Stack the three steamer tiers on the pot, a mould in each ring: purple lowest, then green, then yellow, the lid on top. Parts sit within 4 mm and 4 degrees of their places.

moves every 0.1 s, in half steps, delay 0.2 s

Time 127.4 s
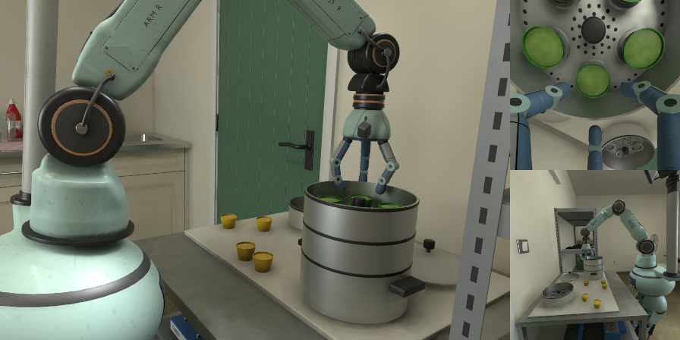C510 R554532445500600500435500576067t500459646i536521647m463521647e481429422

R500498585
R500524593
R498540596
R498550596
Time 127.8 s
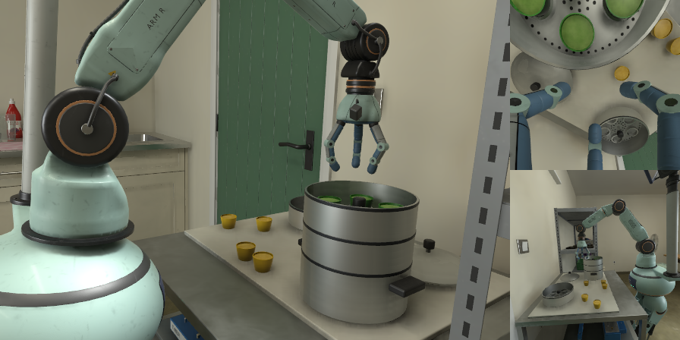C510 R554530463500600499435500576066t500459646i536521647m464521647e482432429

R498554596
R498552596
R500552595
R498554596
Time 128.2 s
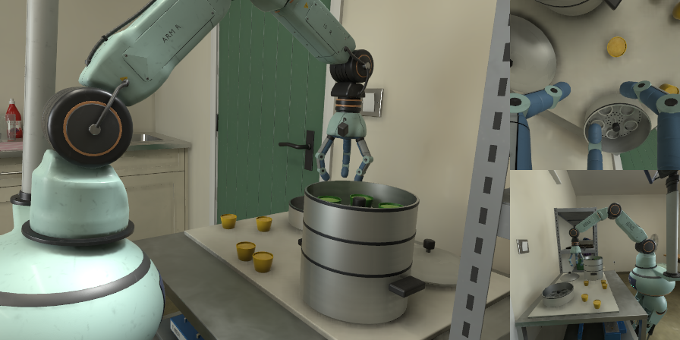C510 R553541485500600499435500576066t500459646i536521647m464521647e488442441

R498554596
R500552595
R500552595
R499552594
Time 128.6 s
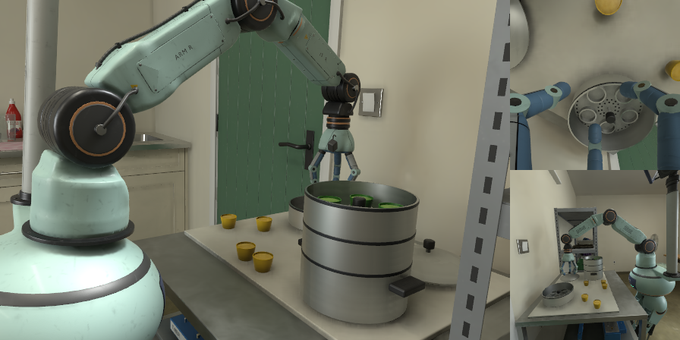C510 R553553506500600499435500576066t500459646i536521647m464521647e493456455

R498548585
R499540572
R500528552
R501518531
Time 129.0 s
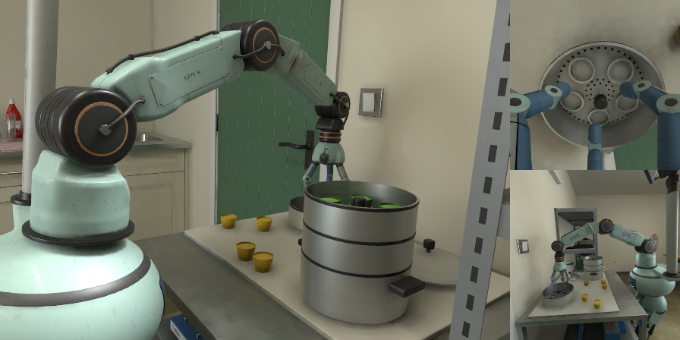C510 R552563525500600499435500576066t500459646i536521647m464521647e495474466

R500508514
hold
hold
hold
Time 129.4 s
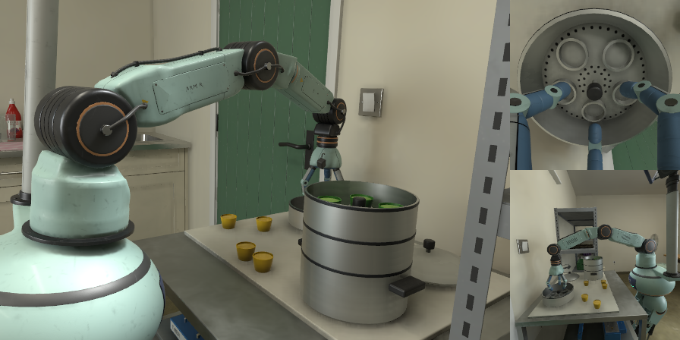C510 R552566529500600500435500576066t500459646i536521647m464521647e495479468

R500514500t500511501i490494500m510494500
R502528499
R502536499t500511500i490494500m510494500
R502536499t500506498i492495498m508495498
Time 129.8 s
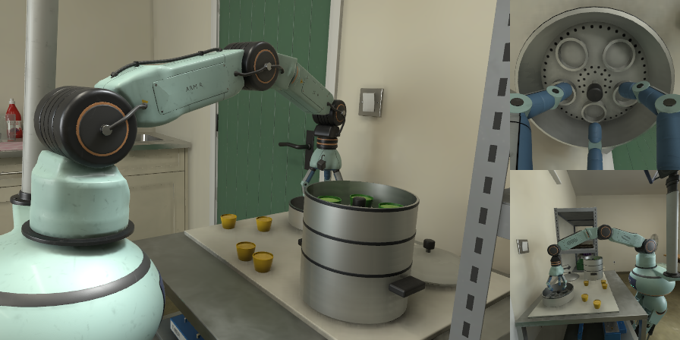C510 R552569529500600500435500576052t500467647i530517647m470517647e495480469

R500528500t500503500i497498500m503499500
R500516500t500508498i492495497m508495497
Rt500499501i501500501m499500501
R500502500t500499501m498501501
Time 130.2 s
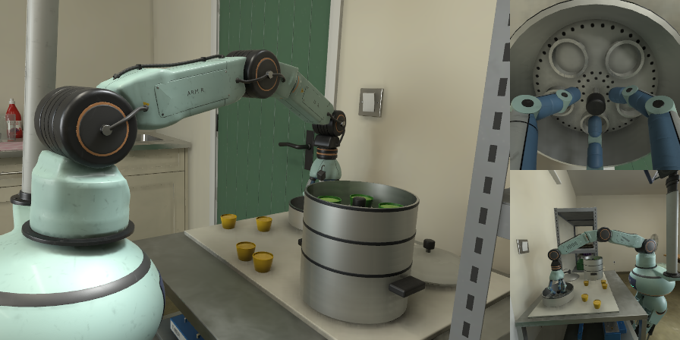C510 R552575529500600500435500576037t500473646i523513646m477513646e496484469

hold
Rt500499500
Rt500507500i495497500m506497500
Rt500513500i489494500m511494500
Ri489494500m511494500
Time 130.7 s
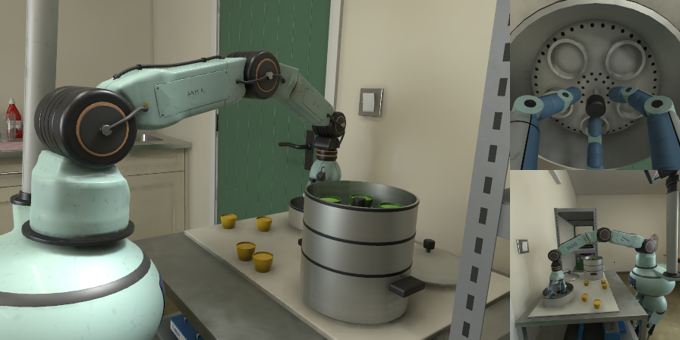C510 R552575529500600500435500576039t500472647i524514647m476514647e496484469

Rt500504499i494497499m506497499
Rt500507496i491495495m509495495
Rt500515492i482489488m518489488
Rt500522488i474485482m526485482
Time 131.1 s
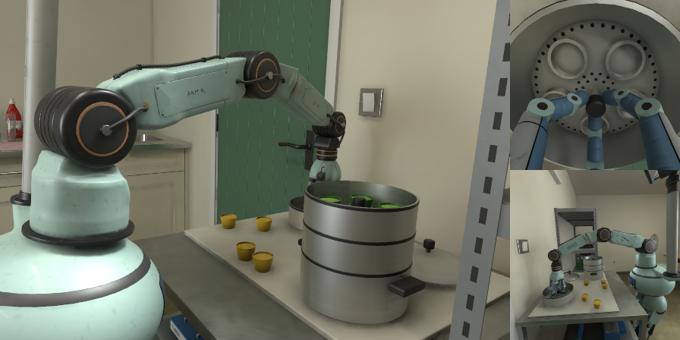C510 R552575529500600500435500576021t500482647i516509647m484509647e496484469

hold
Rt500520489
R500494500
R500490500
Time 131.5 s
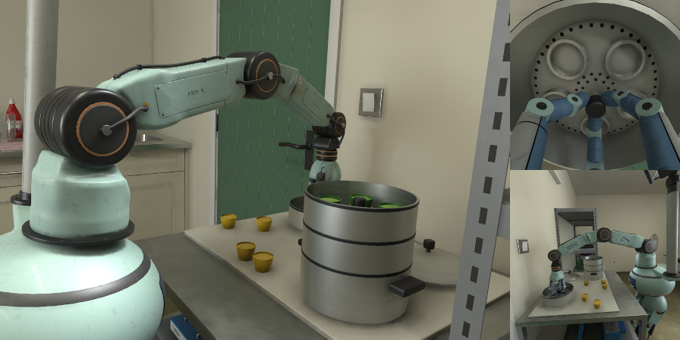C510 R552575529500600500435500576017t500484646i515509646m485508646e496484469

R499484491
R498476482
R498458468
R497444452
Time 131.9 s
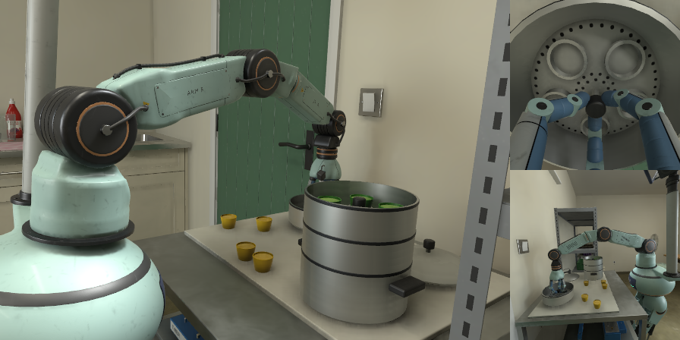C510 R552573528500600500435500576017t500484646i515509646m485508646e496480468

R497430436
R497422428
R496418427
R497418426
